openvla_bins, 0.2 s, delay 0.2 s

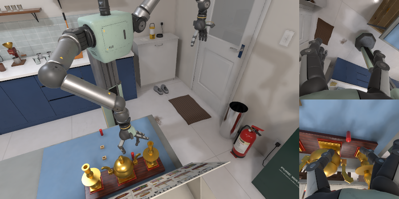R -106 274 897, 15 86 49, 80 -40 45, 66, tips 0 -49 145, 23 103 129, 0 35 147, -23 103 129. L 350 -423 1125, 3 78 63, -68 48 -55, 126, tips 0 76 145, 23 -74 147, 0 -74 147, -23 -74 147. Base. Camera 906, -3 -78 -63

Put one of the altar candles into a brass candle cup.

128 129 128 128 128 128 85 128 132 128 128 128 128 128 128 128 128 128 128 128 128 128 128 128 128 255 128 128 128 128 128 128 128 128 128 128 128 128 128 128 128
